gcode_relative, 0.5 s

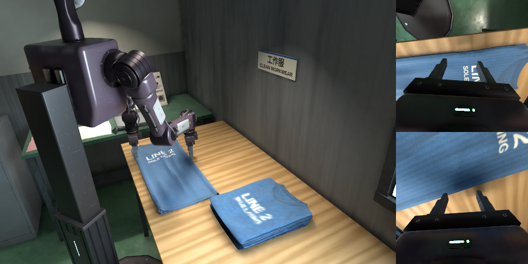R 516 -133 78, 0 0 -100, 80 60 0, 68. L 375 127 98, 0 0 -100, 77 64 0, 71. Base. Camera -601 -840 842, 78 45 -44, 47 -88 -6

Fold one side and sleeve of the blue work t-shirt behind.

T1 G91 G1 X-7.4 Y9.2 Z-14.0 A0.3 B0.0 C9.0 S69.3
T2 G91 G1 X-32.9 Y-68.5 Z-24.0 A0.1 B0.1 C7.2 S66.3
